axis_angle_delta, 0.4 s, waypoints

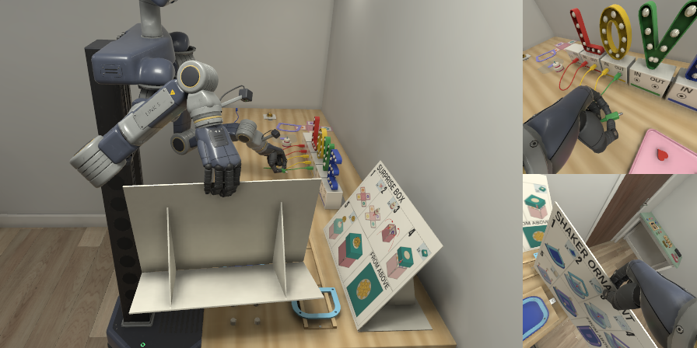R 266 -568 1221, -5 9 -99, 46 -88 -11, 0, tips 18 46 123, 20 58 125, 6 53 125, -11 48 119, -28 54 110. L 477 76 916, 33 -28 -90, -58 -82 4, 2, tips 18 -34 106, 18 -57 108, 7 -45 62, -10 -43 56, -22 -42 51. Base. Camera 283 -1326 1667, 7 88 -47, 100 -6 4

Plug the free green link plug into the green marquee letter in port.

right position: 0.0 0.0 0.1; rotation: -0.85 -0.19 0.49 0.2; thumb: -0.7 2.9 -1.7; index: -0.1 -2.6 -1.3; middle: -0.1 -1.1 -0.6; ring: 0.1 -0.5 -0.3; little: 0.1 -0.1 0.0
left position: 4.2 0.8 -0.8; rotation: -0.01 0.01 1.00 28.7; gripper: 0.0; thumb: 0.1 -1.5 -0.8; index: 0.3 1.5 -1.0; middle: 0.0 0.1 0.1; ring: 0.1 0.0 0.0; little: 0.1 0.1 0.1
base: 0.1 -0.1 0.0
